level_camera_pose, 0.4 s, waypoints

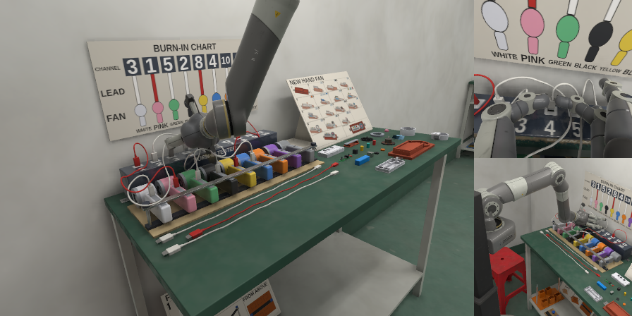R -180 212 824, -55 34 76, 78 -9 61, 8, tips 0 -18 158, 30 94 177, 0 13 160, -30 94 177. Base. Camera 341, -2 33 94, 100 7 0
R455553456445534576578491561008t500500500i500500500m500500500r500500500 B500500500

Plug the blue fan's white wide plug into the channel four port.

R455555456444534576578491561000t500505497m500492496r500501499
